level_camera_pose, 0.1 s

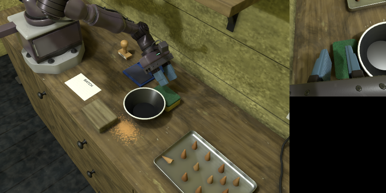R 83 605 633, 52 62 -59, -75 1 -66, 30. Camera 1493, 1 74 67, 100 -1 0
R521651408552562441425501434030

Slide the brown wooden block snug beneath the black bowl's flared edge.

R509648407552561440424500435030
